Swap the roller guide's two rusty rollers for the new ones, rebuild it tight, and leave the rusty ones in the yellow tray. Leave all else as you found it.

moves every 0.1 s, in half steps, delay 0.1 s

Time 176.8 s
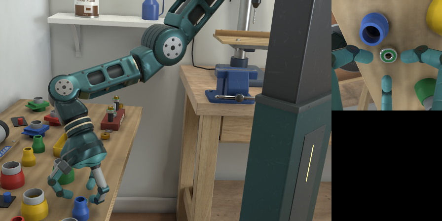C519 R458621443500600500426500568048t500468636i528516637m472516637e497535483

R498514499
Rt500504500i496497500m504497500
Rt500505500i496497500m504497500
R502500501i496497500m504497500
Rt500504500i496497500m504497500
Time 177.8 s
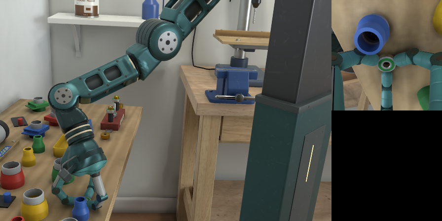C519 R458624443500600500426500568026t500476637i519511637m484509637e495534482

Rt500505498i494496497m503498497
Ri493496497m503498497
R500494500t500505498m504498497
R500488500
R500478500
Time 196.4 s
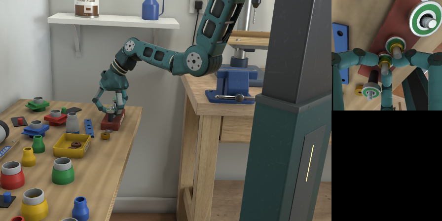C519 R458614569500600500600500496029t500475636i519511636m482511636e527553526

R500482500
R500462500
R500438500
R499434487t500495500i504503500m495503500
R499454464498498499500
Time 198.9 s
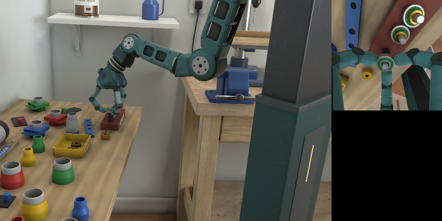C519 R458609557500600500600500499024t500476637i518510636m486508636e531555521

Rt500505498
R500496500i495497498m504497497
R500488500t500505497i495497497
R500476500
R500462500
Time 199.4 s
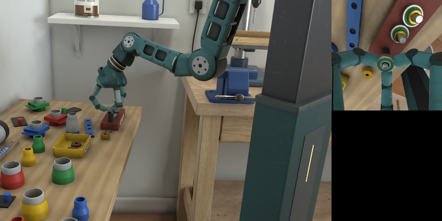C519 R458608557500600500600500500023t500476636i517510636m486508636e531555521

R501458513500504500500
R501466536500510500500
R501478550500512500500
R502490548500510500500
R501498533500508500500
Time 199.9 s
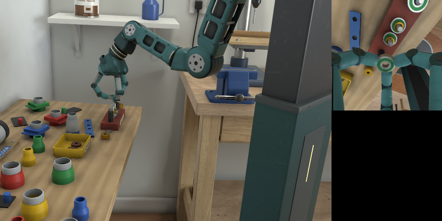C519 R458599565500600500600500493023t500476636i517510636m486508636e528554524

hold
hold
R501500498
hold
R502508501
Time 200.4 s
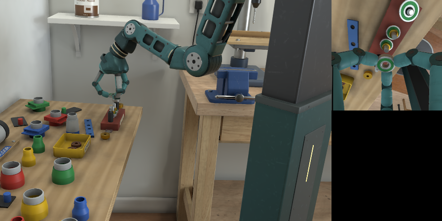C519 R458599568500600500600500490023t500476636i517510636m486508636e527553526

R502522501
R500534500
R500536500
R500532500
R500524500
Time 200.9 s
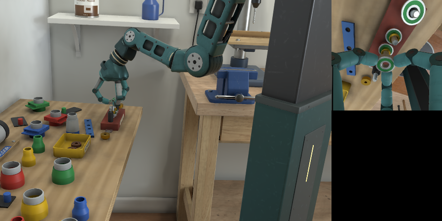C519 R458607568500600500600500490023t500476636i517510636m486508636e528554525

R500518500
R500516500
R500514500
R500510500t500505497m504496497
R500506500m504496497
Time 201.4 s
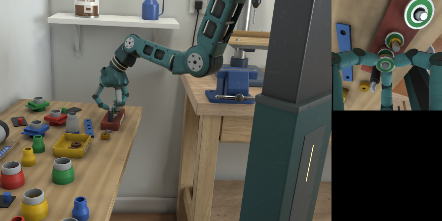C519 R458611568500600500600500490023t500476636i517510636m486508636e528554525

Rm504496497
Rm504496497
Rm504496497
Rm503496497
R500500500t500503499i498498499m502498499
R500502500t500500501i499500500m501500500
Rt500499500i501500500m499500500
Rt500498500i501501500m498501500
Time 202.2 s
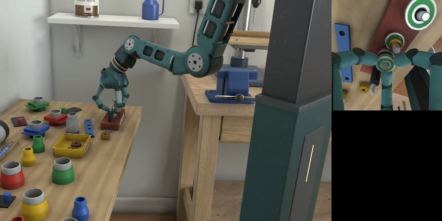C519 R458612568500600500600500490025t500475637i518510636m486508637e528554525

Rt500498499i502501499
Rt500497499i503501499m497502499
Rt500494500i506504500m490506500
Rt500496500
R500494500t500499500
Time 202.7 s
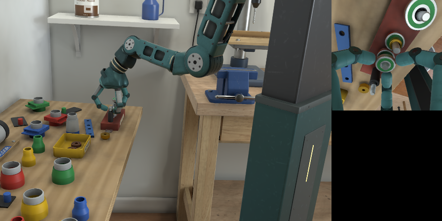C519 R458612568500600500600500490036t500470636i522513636m480512636e528554525

R500484500t500501500
R500468500
R500448500
R502444511498498499500t500497501i503502501m497502501
R504454532498494499500
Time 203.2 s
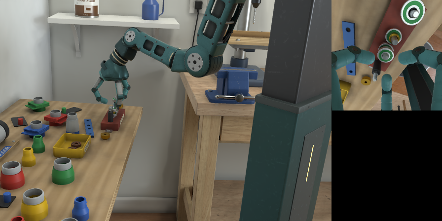C519 R458604568500600500600500491042t500470636i525514636m475515637e528554525

R504472555500490500500
R508490575500486500500
R509506576500486500500
R507518562500486500500
R503530537500490500500
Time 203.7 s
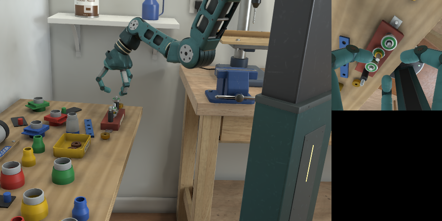C519 R460600584500600500600500501048t500468637i528516637m472516637e523550535

R501540516
R500538503
R500526500
R500516500t500505499i496498499m504498499
R500510500
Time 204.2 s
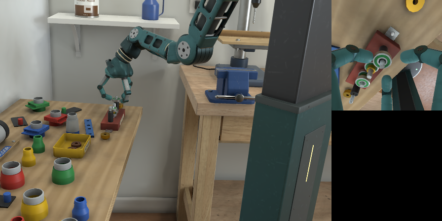C519 R461609588500600500600500504047t500468637i527516637m472516637e522548539

Ri496497499
Rt500505500i496498500m505497500
Rt500501500i496498500
Ri496498500m504497500
Ri496498501m505497500
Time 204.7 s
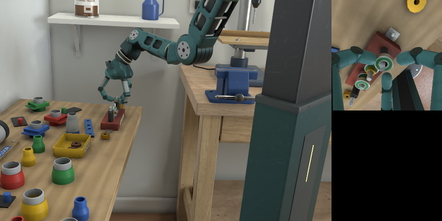C519 R460609587500600500600500504034t500473637i521512636m479512637e522548539

Ri496498501m505497500
Ri496498500m505497500
Ri495497500m505497500
Ri495497500m505497500
Ri495497500m505497500
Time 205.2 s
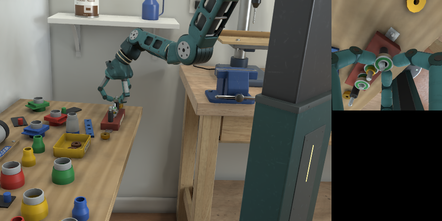C519 R460609588500600500600500504025t500472637i516509637m486508637e522548539

Ri500500499m502499500
Rt500505498i496498497m503498497
Rt500508497i493496495m506496495
hold
R500500500i494496496
R500496500
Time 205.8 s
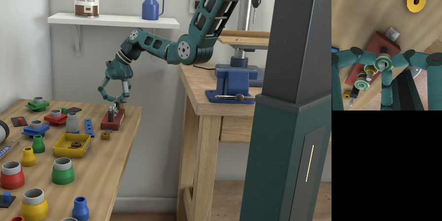C519 R460609588500600500600500504022t500473637i514508637m487507637e522548539

R500490500
R500476500
R500462500
R501458486500496500500
R499466460501490498500
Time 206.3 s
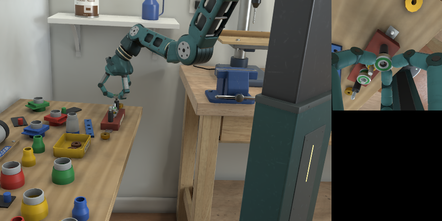C519 R460603587500600500600500504022t500473637i514508636m487507637e522549538

R497478446501488498500
R498488449500490500500
R499496464497492500500
R499500484
hold
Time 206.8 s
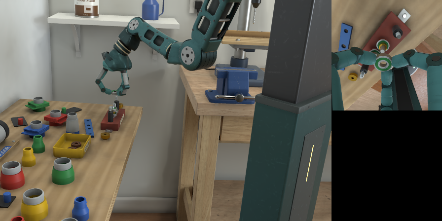C519 R460599576500600500599500513022t500473637i514508636m487507637e524551533

hold
hold
R499514502
R499530502500498500500
R499536502
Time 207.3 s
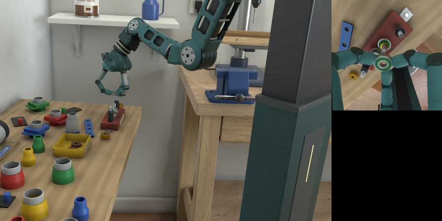C519 R460601576500600500599500513022t500473637i514508636m487507637e524551533

R499534502500498500500
R499528502
R500520500
R500516500
R500516500
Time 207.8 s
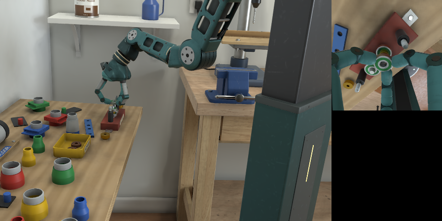C519 R460609577500600499599500515022t500473637i514508637m487507636e524551533

R500512500
R500508500
R500504500
hold
R500500500
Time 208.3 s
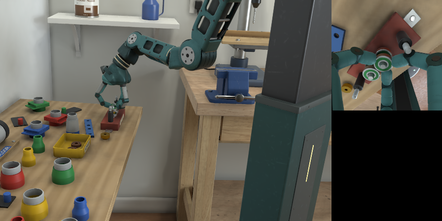C519 R460611577500600500599500515022t500473637i514508636m487507636e524551533

hold
Rt500505497i496497497m504498497
R500502500t500502499i499499499m501499499
Rt500499500i501500500m499500500
R500502500t500499500
Rt500498500i501501500m498501500
Rt500498500i502501500m498501500
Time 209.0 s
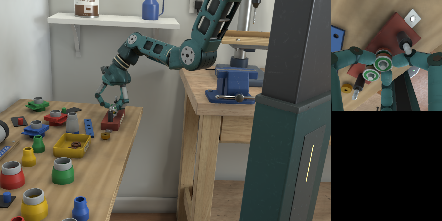C519 R460612577500600500599500515025t500472637i515509637m486508637e524551533

Rt500495500i507504500m493504500
Rt500492504i512507500m487508500
R500498500t500494503
R500486500t500499501
R500470500t500503497
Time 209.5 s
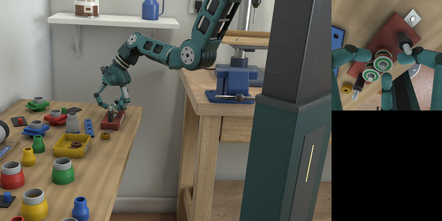C519 R460611577500600499599500515048t500464640i526515637m474515637e524551533

R500446500
R498430496t500504498i498499500m501499500
R485440479500496500500i498499499m503498499
R469460460501492498500m501499500
R453480439501490498500t500501499i498499499m503498499
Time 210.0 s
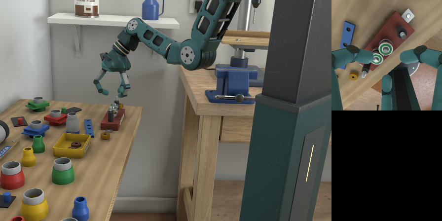C519 R458597574500600500599500517045t500469637i527515637m474515636e522551532

R442492426500488500500t500503498i495497497m506497497
R442502426500490500500t500499501i499500500m501500500
R448508435499492502500t500500501i501501501m498501501
R462516453t500499501
R478518472
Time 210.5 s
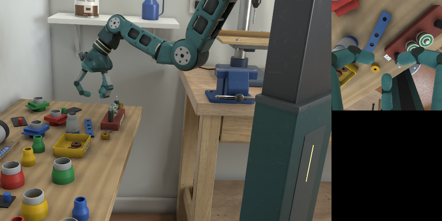C519 R444597556500600500597500525042t500470637i525514636m475514636e517550528

R491514486
R498506496500500500500
hold
hold
R500518500
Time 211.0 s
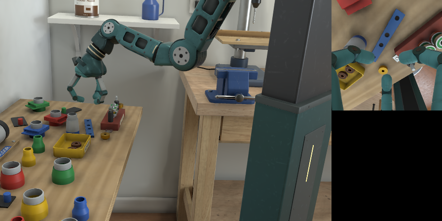C519 R442599554500600500597500525043t500470637i526515636m474515636e516550527

R500542500
R500570500
R499582502
R500572500
R500550500
